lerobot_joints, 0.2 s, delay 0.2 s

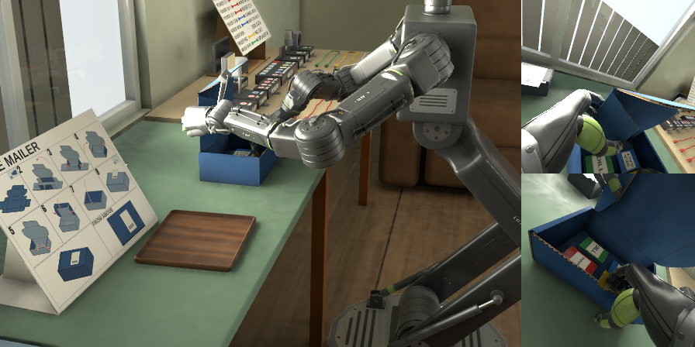R joints 47 21 -69 112 19 -96 72, 438 -23 35, -4 1 -100, 100 0 -4, 61, tips 15 9 125, 22 87 126, 4 84 126, -13 85 122, -27 87 110. L joints 57 45 -65 87 104 -24 35, 584 86 161, -3 -91 -42, -100 3 0, 56, tips 15 -7 125, 21 -79 126, 4 -78 125, -13 -78 122, -27 -81 111. Torso joints 356. Base. Camera 54 1815 727, 20 -91 -37, -98 -22 -1
{"right_j1.pos": 47.4, "right_j2.pos": 21.2, "right_j3.pos": -68.9, "right_j4.pos": 112.2, "right_j5.pos": 19.4, "right_j6.pos": -96.1, "right_j7.pos": 71.9, "right_grip.pos": 63, "right_thumb_x.pos": 15.0, "right_thumb_y.pos": 9.3, "right_thumb_z.pos": 124.6, "right_index_x.pos": 21.5, "right_index_y.pos": 86.5, "right_index_z.pos": 126.2, "right_middle_x.pos": 3.7, "right_middle_y.pos": 83.8, "right_middle_z.pos": 125.5, "right_ring_x.pos": -12.7, "right_ring_y.pos": 84.8, "right_ring_z.pos": 121.7, "right_little_x.pos": -27.2, "right_little_y.pos": 86.6, "right_little_z.pos": 109.6, "left_j1.pos": 56.7, "left_j2.pos": 45.3, "left_j3.pos": -64.6, "left_j4.pos": 87.4, "left_j5.pos": 103.8, "left_j6.pos": -24.3, "left_j7.pos": 35.1, "left_grip.pos": 58, "left_thumb_x.pos": 14.7, "left_thumb_y.pos": -7.5, "left_thumb_z.pos": 124.5, "left_index_x.pos": 21.2, "left_index_y.pos": -78.7, "left_index_z.pos": 125.8, "left_middle_x.pos": 4.3, "left_middle_y.pos": -78.0, "left_middle_z.pos": 125.2, "left_ring_x.pos": -12.7, "left_ring_y.pos": -78.5, "left_ring_z.pos": 121.7, "left_little_x.pos": -27.0, "left_little_y.pos": -81.5, "left_little_z.pos": 111.2, "t1.pos": 356.1, "forward.pos": 0.0, "left.pos": 0.0, "turn_left.pos": 0.0}

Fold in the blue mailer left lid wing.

{"right_j1.pos": 46.8, "right_j2.pos": 21.1, "right_j3.pos": -69.0, "right_j4.pos": 110.4, "right_j5.pos": 21.1, "right_j6.pos": -95.5, "right_j7.pos": 71.2, "right_grip.pos": 67, "right_thumb_x.pos": 15.3, "right_thumb_y.pos": 10.0, "right_thumb_z.pos": 124.4, "right_index_x.pos": 20.0, "right_index_y.pos": 83.1, "right_index_z.pos": 124.8, "right_middle_x.pos": 4.7, "right_middle_y.pos": 92.8, "right_middle_z.pos": 127.5, "right_ring_x.pos": -12.7, "right_ring_y.pos": 84.9, "right_ring_z.pos": 121.8, "right_little_x.pos": -27.7, "right_little_y.pos": 86.1, "right_little_z.pos": 109.8, "left_j1.pos": 57.5, "left_j2.pos": 44.0, "left_j3.pos": -65.8, "left_j4.pos": 86.9, "left_j5.pos": 101.9, "left_j6.pos": -23.4, "left_j7.pos": 37.2, "left_grip.pos": 47, "left_thumb_x.pos": 15.7, "left_thumb_y.pos": -14.7, "left_thumb_z.pos": 124.5, "left_index_x.pos": 21.2, "left_index_y.pos": -71.4, "left_index_z.pos": 124.8, "left_middle_x.pos": 4.3, "left_middle_y.pos": -73.6, "left_middle_z.pos": 125.3, "left_ring_x.pos": -12.7, "left_ring_y.pos": -70.2, "left_ring_z.pos": 121.7, "left_little_x.pos": -27.2, "left_little_y.pos": -71.6, "left_little_z.pos": 109.4, "t1.pos": 355.6, "forward.pos": 0.0, "left.pos": 0.0, "turn_left.pos": 0.0}
